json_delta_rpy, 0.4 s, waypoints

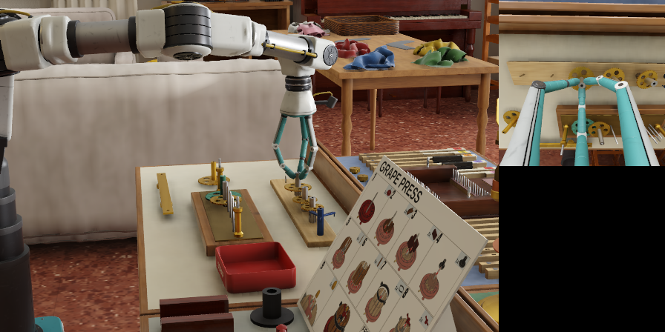R 714 -166 82, 0 -1 -100, -61 -80 1, 9, tips 0 -11 199, 10 5 199, -10 6 199. Camera 84 -1965 616, 26 93 -26, 96 -28 -2

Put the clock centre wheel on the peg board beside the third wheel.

{"arm": {"position": {"x": 0.2, "y": 0.1, "z": -7.9}, "rotation": {"roll": 0.2, "pitch": -0.1, "yaw": 0.0}, "grip": 0.00, "thumb": {"thumb_x": 0.0, "thumb_y": 5.0, "thumb_z": -1.8}, "index": {"index_x": -7.9, "index_y": -5.1, "index_z": -2.9}, "middle": {"middle_x": 6.9, "middle_y": -4.2, "middle_z": -2.8}}}
